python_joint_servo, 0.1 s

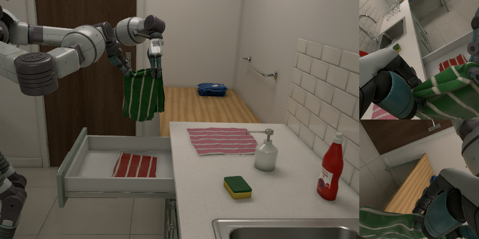R joints 97 54 -70 122 73 -56 -27, 672 -92 1166, 57 -5 -82, 8 100 0, 0, tips 22 49 151, 29 69 154, 6 69 153. L joints 102 17 -68 70 98 -76 -41, 803 -102 1162, 4 0 -100, 1 100 0, 1, tips 22 -49 151, 30 -70 154, 6 -70 153. Torso joints 508. Base. Camera 546 -1707 1503, 23 92 -33, 97 -22 5
right.servo_j([1.692, 0.949, -1.219, 2.136, 1.266, -0.977, -0.470])
right.gripper.move(0.000)
right.move_thumb(0.022, 0.049, 0.151)
right.move_index(0.029, 0.069, 0.154)
right.move_middle(0.006, 0.069, 0.153)
left.servo_j([1.777, 0.291, -1.187, 1.216, 1.718, -1.327, -0.717])
left.gripper.move(0.001)
left.move_thumb(0.022, -0.049, 0.151)
left.move_index(0.030, -0.070, 0.154)
left.move_middle(0.006, -0.070, 0.153)
torso.move(0.508)
base.move(0.000, 0.000, 0.000)

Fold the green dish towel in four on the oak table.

right.move_thumb(0.023, 0.056, 0.149)
right.move_index(0.029, 0.063, 0.152)
right.move_middle(0.006, 0.068, 0.153)
left.gripper.move(0.000)
left.move_thumb(0.022, -0.054, 0.149)
left.move_index(0.030, -0.065, 0.152)
left.move_middle(0.006, -0.068, 0.153)
base.move(0.010, 0.035, 0.000)
